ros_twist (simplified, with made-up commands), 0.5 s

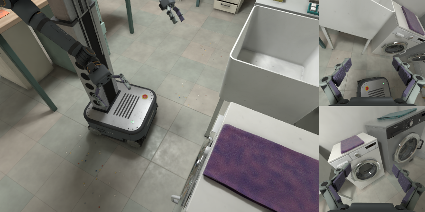R 243 -319 817, 82 -49 -28, -56 -77 -30, 106. L 331 263 814, 71 -35 -61, -11 -91 40, 106. Camera 554 -709 1437, -19 54 -82, 95 33 -1

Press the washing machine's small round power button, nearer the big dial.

right_twist: {linear: {x: 0.000, y: 0.000, z: -0.089}, angular: {x: 0.00, y: 0.00, z: 0.00}}
right_gripper: {position: 0.106}
left_twist: {linear: {x: 0.000, y: -0.001, z: -0.089}, angular: {x: 0.00, y: 0.00, z: 0.00}}
left_gripper: {position: 0.106}
